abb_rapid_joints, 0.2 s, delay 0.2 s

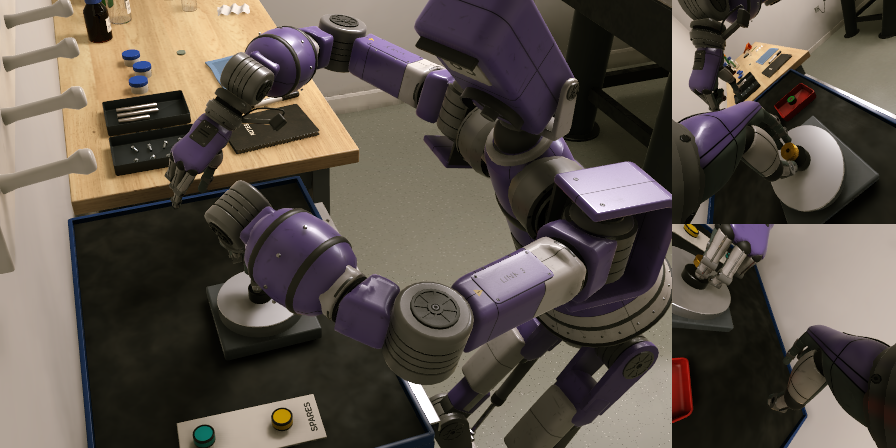R joints 130 67 -91 110 77 -56 3, 564 -245 124, 29 -18 -94, 75 65 10, 35, tips 16 12 124, 15 81 125, 6 43 74, -10 40 66. L joints 119 24 -81 83 114 -72 -41, 501 -38 93, 0 1 -100, 16 99 1, 28, tips 16 -25 124, 24 -68 126, 6 -67 125, -10 -42 60. Torso joints 421. Base. Camera 665 862 888, -25 -75 -61, -95 32 -1
T_ROB_R: MoveAbsJ [129.9,66.6,-91.4,110.4,77.3,-56.2,2.9], vmax, fine, tool0;
T_ROB_R: g_MoveTo 35.0;
T_ROB_R: Set_thumb [15.5,12.1,124.4];
T_ROB_R: Set_index [15.1,80.9,125.2];
T_ROB_R: Set_middle [6.3,43.5,74.0];
T_ROB_R: Set_ring [-9.9,40.5,65.9];
T_ROB_L: MoveAbsJ [118.6,23.6,-80.5,83.3,113.8,-71.9,-41.0], vmax, fine, tool0;
T_ROB_L: g_MoveTo 27.8;
T_ROB_L: Set_thumb [16.1,-24.9,124.1];
T_ROB_L: Set_index [23.9,-68.3,125.5];
T_ROB_L: Set_middle [6.1,-67.3,124.8];
T_ROB_L: Set_ring [-10.0,-41.6,59.9];
Set_torso [421.1];
Set_base [0.0,0.0,0.0];

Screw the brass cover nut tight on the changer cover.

T_ROB_R: MoveAbsJ [129.4,66.6,-91.7,110.4,77.0,-55.7,3.0], vmax, fine, tool0;
T_ROB_R: g_MoveTo 35.2;
T_ROB_R: Set_thumb [15.7,12.0,124.4];
T_ROB_R: Set_index [15.3,80.6,125.3];
T_ROB_R: Set_middle [6.3,43.5,74.1];
T_ROB_R: Set_ring [-9.9,40.5,65.8];
T_ROB_L: MoveAbsJ [127.6,30.5,-92.3,104.9,85.8,-56.3,24.3], vmax, fine, tool0;
T_ROB_L: Set_thumb [15.8,-24.8,124.1];
T_ROB_L: Set_index [23.8,-67.8,125.4];
T_ROB_L: Set_middle [6.0,-67.9,124.8];
T_ROB_L: Set_ring [-10.0,-40.6,64.9];
Set_torso [424.2];
Set_base [-0.1,0.0,0.0];
